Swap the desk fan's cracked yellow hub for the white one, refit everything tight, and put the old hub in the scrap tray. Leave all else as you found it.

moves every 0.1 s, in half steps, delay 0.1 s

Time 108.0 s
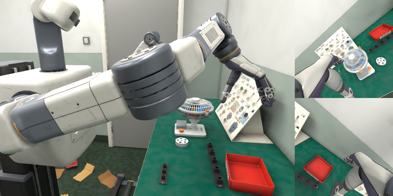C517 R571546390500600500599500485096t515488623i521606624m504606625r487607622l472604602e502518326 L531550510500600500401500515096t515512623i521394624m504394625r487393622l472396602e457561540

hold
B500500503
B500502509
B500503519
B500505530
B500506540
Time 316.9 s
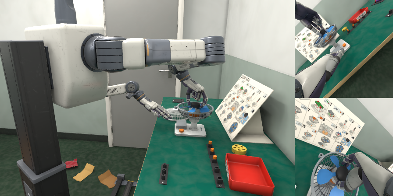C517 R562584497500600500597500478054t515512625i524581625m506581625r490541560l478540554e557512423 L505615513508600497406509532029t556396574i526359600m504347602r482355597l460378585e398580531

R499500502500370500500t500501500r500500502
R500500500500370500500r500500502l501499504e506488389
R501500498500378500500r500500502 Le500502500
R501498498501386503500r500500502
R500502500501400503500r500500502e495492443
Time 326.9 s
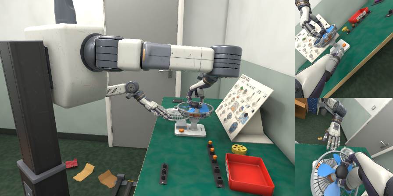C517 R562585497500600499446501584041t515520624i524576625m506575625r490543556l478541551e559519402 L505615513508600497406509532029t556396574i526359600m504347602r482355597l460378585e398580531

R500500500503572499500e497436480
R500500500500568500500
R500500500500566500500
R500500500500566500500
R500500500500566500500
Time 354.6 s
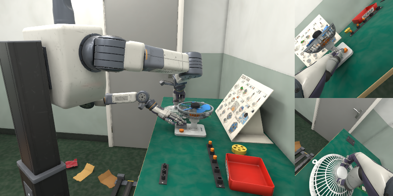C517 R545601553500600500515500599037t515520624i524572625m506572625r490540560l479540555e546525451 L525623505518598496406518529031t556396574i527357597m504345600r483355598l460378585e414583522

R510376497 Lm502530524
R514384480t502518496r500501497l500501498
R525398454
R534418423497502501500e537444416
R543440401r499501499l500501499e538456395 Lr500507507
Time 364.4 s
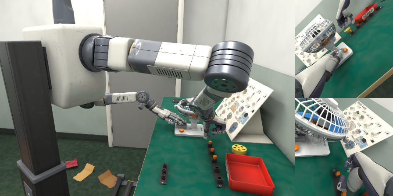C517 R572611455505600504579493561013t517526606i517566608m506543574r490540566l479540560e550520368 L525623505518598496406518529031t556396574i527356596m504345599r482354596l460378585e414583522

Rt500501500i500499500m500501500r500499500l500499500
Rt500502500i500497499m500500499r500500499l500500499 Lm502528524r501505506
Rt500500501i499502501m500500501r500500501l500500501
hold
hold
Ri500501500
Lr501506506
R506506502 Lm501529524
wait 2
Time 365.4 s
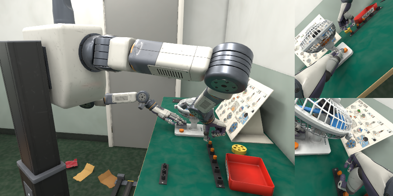C517 R572613455505600504579493561011t517529606i518566608m506544574r490540566l479539559e550520369 L525623505518598496406518529031t556396574i527357597m504345600r482355597l460378585e414583522

Li499514513m502530524
Lr501506507
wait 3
Lm501530524
hold
hold
R507514505499502502500
R506522506
R506530506 Li498513512
R509530505 Lr501506506
R508528503
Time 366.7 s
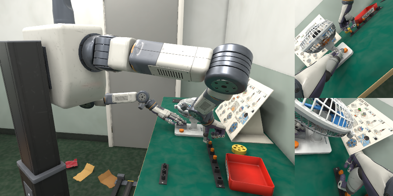C517 R572616455505600504579494561011t517529606i518566608m506544574r490540566l479539559e551521370 L525623505518598496406518529030t556396574i527357597m504345600r482355598l460378585e414583522

R508522503
hold
hold
hold
Rt500505500i500495500 Li499512512
hold
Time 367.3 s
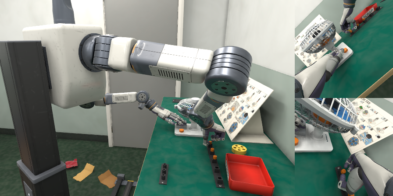C517 R572619455505600504579494561011t517529606i518566608m506544574r490540566l479539559e551523372 L525623505518598496406518529030t556396574i527357597m504345600r482355598l460378585e414583522

Ri501495500
Ri501495500
Ri501495500 Li499511511
Rt501498499i500499499
Rt501503497i500497497m500500498r500500498l500500499
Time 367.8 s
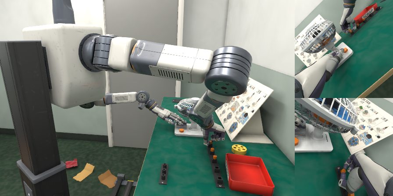C517 R572619455505600504579494561003t517533607i519559608m506544574r490540566l479539559e551523372 L525623505518598496406518529031t556396574i527357597m504345600r482355597l460378585e414583522

R508504503t501507496i501494496m500500497r500500497l501500497 Li499512511
R508490503t501509496i502493496m500500497 Lr502505506
R507468505i502491496m500500497r500500497l501501497
R508438507500502500500t500508497m500500497r500500497 Lm502530524
R507414509m500500497l500500498 Lr501505505
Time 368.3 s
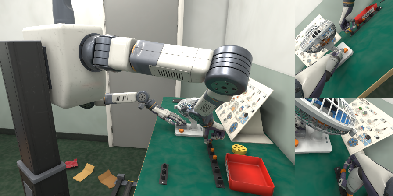C517 R572615455505600504579494561002t518534605i519558607m506544570r490540562l479540556e550521369 L525623505518598496406519529030t556396574i527357597m504345600r483355598l460378585e414583522

R508394518500506500500t501509496m500500497r500500497l500500498 Li498511510r501504504
R507386528499510502500 Lr501505505
R508386543499516502500i501491495m500500497r500501497l500501498
R507394558497520501500e519476535 Le536490496
R506414572497526501500m500500497r500501498l500501498 Li498511511
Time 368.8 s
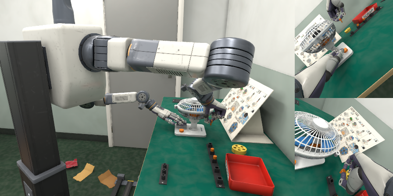C517 R572591459506600504583493555002t517534606i519558607m506544566r490540559l479540553e548517365 L525623505518598496406518529030t556396574i527357597m504345600r482355597l460378585e414583522

R505438579497528501500
R506480564499524502500
R509512546500516500500m500501499r499501499 Lr501506506
R509526522
hold
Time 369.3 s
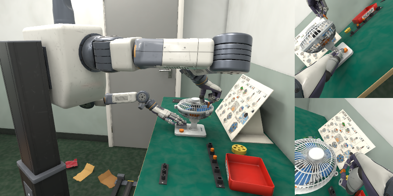C517 R572580474506600502592493538002t517534606i519558607m506545563r490541557l478541551e556514383 L525623505518598496406518529031t556396574i527357597m505345600r482355597l460378585e414583522

Rr500502499
Lm501530524
hold
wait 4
R508512501499500502500 Li499511510
R506518500497500503500
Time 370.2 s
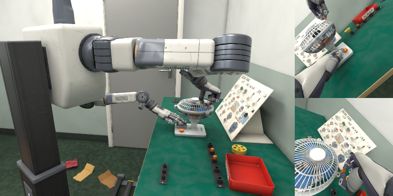C517 R572580474506600503592493538002t517534606i519558607m506545563r490543556l478541551e556514383 L525623505518598496406518529031t556396574i527357597m504345600r482355597l460378585e414583522

R506522500
R508520503 Li499511511
hold
hold
Li499511511
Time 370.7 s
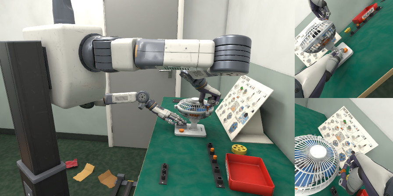C517 R572583473505600501592494538002t517534606i519558607m506545563r490543556l478541551e556515383 L525623505518598496406518529031t556396574i527357597m504345600r482355597l460378585e414583522

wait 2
R507510505
R507514505
R507518505 Lr502505507
R507518505
Li499511510
hold
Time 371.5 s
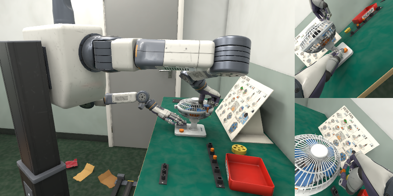C517 R572585474506600501592494538002t518534606i519558607m506545563r490543556l478541551e556515384 L525623505518598496406518529031t556396574i527357597m504345600r483355598l460378585e414583522

Lr501505506
hold
Lr501505505
R508510503t502514493i502486492 Li498511511r501506506
R508514503t503516492i503484491 Lr501505505
R508518503
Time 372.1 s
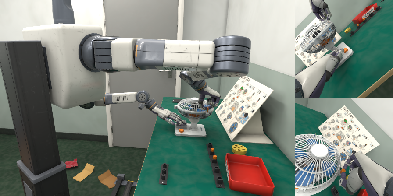C517 R571585473506600501592494538002t518534606i519558607m506545563r490543556l478541551e556515384 L525623505518598496406518529030t556396574i527357597m504345600r483356598l460378585e414583522

R508522503t503516491 Li499510510r501504504
R508522503
Rt502516491 Lr501504503
Lr501504503
Lr501504503
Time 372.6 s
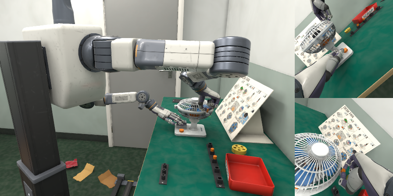C517 R572586473506600502592494538002t518535606i518558608m506545563r490543556l478541551e556516384 L525623505518598496406518529030t556396574i527357597m504345600r482356598l460378585e414583522

Li499510510r501503502
R508514503t502518490i504481488 Lr501502501
R508518503t503521487i505479485 Lr501501500
R508522503t503522487 Lm502530524r501500499
R506524502i505478485 Li499510510r500500498
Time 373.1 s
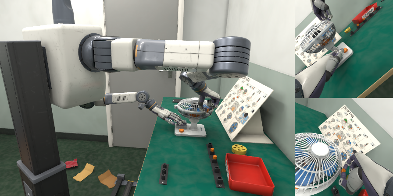C517 R572587473506600502592494538002t518535605i518558608m506545563r490543556l478541551e556516384 L525623505518598496406518529031t556396574i527357597m504345600r482355598l460378585e414583522

R506526502 Lr500499497
R506528502 Li499510510r500498496
R506532502 Lr500498495
R504536499 Lr500497494
R504538499 Lr500497494
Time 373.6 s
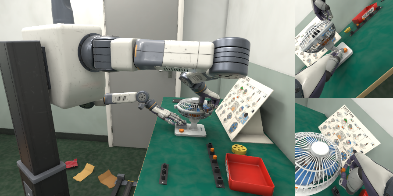C517 R571587473507600503592493538002t517535605i518558607m506545563r490543556l478541551e556516384 L525623505517598496406518529031t556396574i526356596m504344599r482353596l460378585e414583522

Lm502531525r500497493
Lr500497493
Li500511511r500499498
Li500512511r500502503
Li500512512r500503505
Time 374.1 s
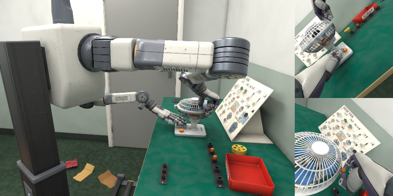C517 R571587473507600503592493538002t517535605i518558607m506545563r490543556l478541551e556517384 L525624505517598496406518529032t556396574i526355595m504344598r482351591l460378585e414583522

R504540499 Lm503531525r500504506
R504544499 Li500513512r500503504
R504546499
Li500513513m503532526r500502503
Rt504515493i503485493 Li500513513
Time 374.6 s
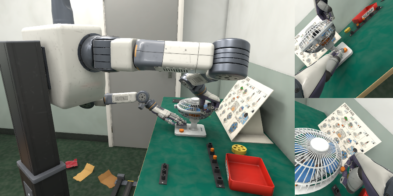C517 R572590472506600503592493538000t517540601i520552603m506545563r490543556l478541551e556517383 L525623505517598496406518528031t556396574i526356596m504344599r482354596l460378585e414583522

Li500513513r500502503
Rt504515492
R504526508t504516491 Lr501503503
R504516506i503484491e502494505
R505504504
R507502505t503510495i502491495m500500502r500499502l500500501 Li500514513m503531525r500503503
